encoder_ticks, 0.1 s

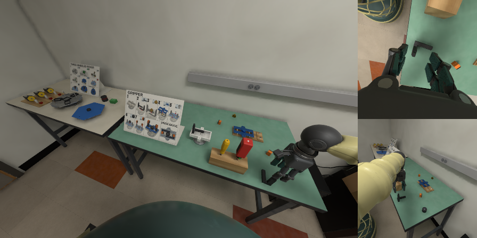R joints 134 77 44 137 94 81 -26, 492 -352 127, 1 0 -100, 99 -15 1, 54. Torso joints 602. Base. Camera 131 21 658, 72 20 -66, 26 -97 0
3572,2925,2543,3602,3112,2967,1753,54,602,0,0,2048

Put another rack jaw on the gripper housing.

3570,2938,2534,3608,3096,2974,1773,54,602,0,0,2048
